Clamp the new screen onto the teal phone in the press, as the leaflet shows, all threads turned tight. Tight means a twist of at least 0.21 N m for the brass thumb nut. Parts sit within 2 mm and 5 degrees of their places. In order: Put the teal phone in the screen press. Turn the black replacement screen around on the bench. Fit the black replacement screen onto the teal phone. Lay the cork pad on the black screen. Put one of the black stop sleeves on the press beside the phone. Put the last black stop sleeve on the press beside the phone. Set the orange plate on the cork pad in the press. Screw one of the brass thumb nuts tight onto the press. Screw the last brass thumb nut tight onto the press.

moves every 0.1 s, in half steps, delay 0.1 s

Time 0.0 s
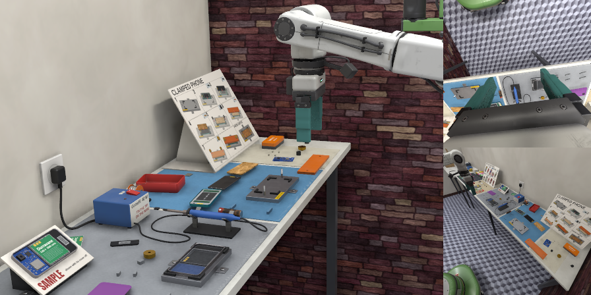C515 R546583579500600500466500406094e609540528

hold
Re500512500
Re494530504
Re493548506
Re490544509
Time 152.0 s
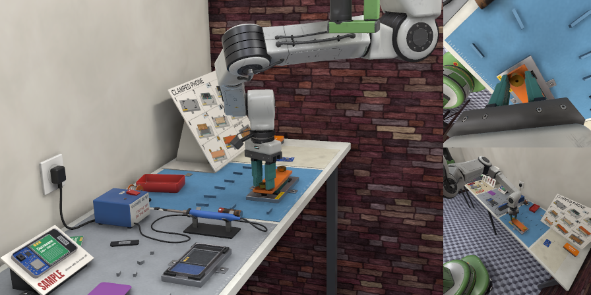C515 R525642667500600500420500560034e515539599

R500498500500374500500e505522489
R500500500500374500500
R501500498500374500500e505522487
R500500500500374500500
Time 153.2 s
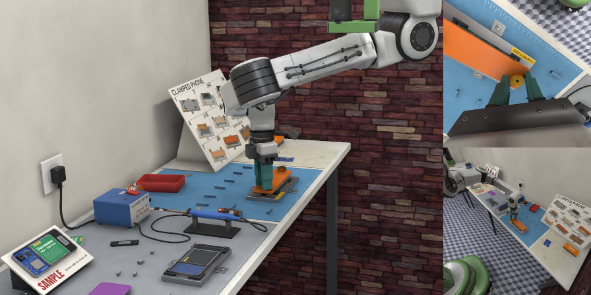C515 R524642667500600500546500411034e519555590

R502500501500396500500
R500500500500420500466
R500498500500454500500e504512495
R500498500500482500500
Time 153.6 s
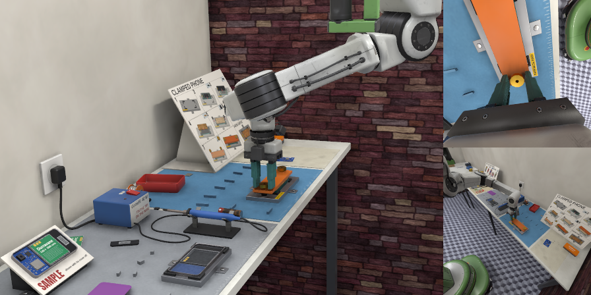C515 R525642667500600500591500459034e521562588

hold
hold
hold
R500500500500506500500
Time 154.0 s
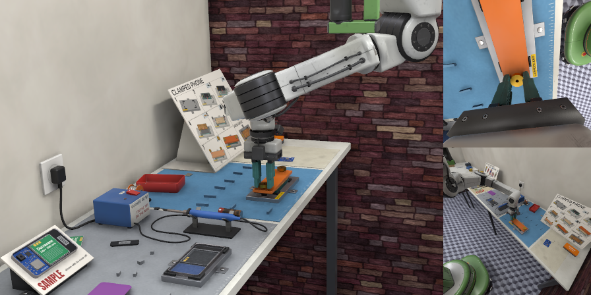C515 R525642667500600500593500462026e521562588

R500500500500536500500
R500500500500570500500e491476507
R500500500500598500500
R500500500500614500500e486462514
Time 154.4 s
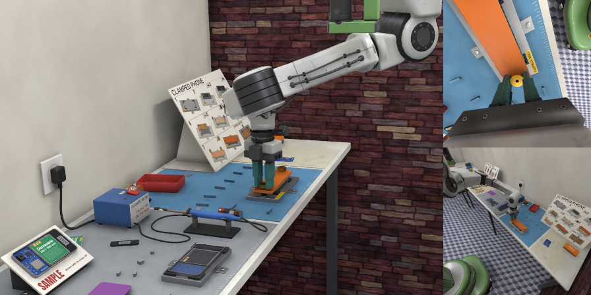C515 R525642667500600500575500434026e521560588

R500500500500624500500
R500500500500626500500e488464513
R500500500500626500500
R500500500500626500500e490466513
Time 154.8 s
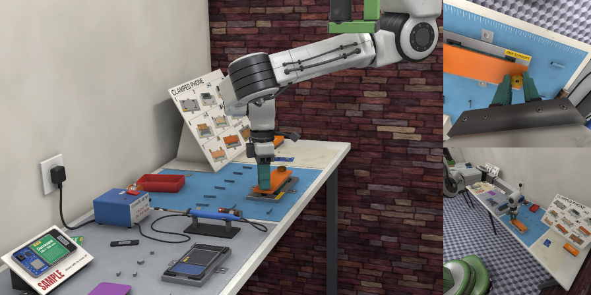C515 R525642667500600500498500400026e518553591

R500500500500626500500
R500500500500626500500e491468516
R500500500500626500500
R500500500500626500500e494474515
